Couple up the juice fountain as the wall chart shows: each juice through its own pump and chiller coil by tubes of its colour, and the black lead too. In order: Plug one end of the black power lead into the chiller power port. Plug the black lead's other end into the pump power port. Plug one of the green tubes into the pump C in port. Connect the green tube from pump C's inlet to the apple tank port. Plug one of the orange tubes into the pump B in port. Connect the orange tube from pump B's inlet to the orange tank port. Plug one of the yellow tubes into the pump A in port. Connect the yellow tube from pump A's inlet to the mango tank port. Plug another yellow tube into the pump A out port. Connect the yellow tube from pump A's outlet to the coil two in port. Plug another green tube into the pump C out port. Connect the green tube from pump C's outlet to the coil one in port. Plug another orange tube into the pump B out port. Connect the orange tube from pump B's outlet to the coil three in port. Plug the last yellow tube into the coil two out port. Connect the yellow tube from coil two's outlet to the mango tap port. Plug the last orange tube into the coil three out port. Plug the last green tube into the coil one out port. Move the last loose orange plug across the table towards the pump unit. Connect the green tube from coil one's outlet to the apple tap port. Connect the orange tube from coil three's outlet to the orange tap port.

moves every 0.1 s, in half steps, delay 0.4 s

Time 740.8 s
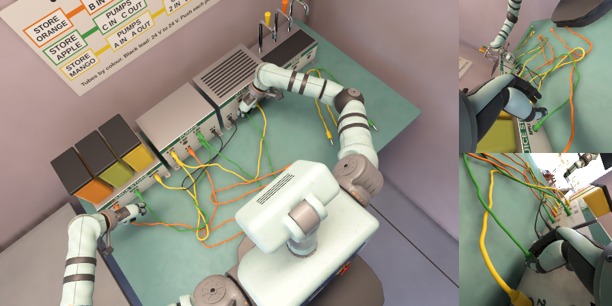C567 R489766402491599510421499438010t512527604i518549605m504550606e575724383 L399742298493599510423501436020t512477605i518445605m503444605e401688212

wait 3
Rt502514496i500492497m500495498
Rt501504499i500498499m500499499
R502496501t500499500i500501500m500501500
Rt500499500i499501500m500501500
Rt500498500i500501500m500502500
Rt500498500i500502500m500502500
Rt500496500i500504500m500504500
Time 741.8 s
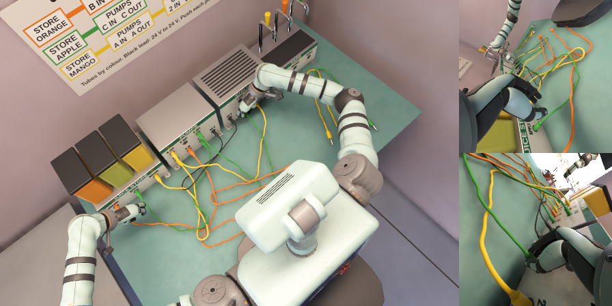C567 R489766402491599510421499438011t513527604i518550605m504550606e575724383 L399742298493599510423501436020t512477605i518445605m503444605e402688212

Rt500498500
Ri500503500m500503500
hold
hold
hold
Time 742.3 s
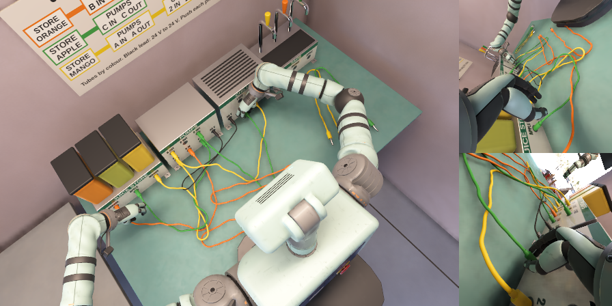C567 R489766402491599510421499438019t512523604i518554605m504554606e575724383 L399742298493599510423501436020t512477605i518445605m503444605e402688212

hold
Rm500500499
R503498497
R506498492
R510498488498498499500
R512496486498496499500
R512498489498498499500
R508498494
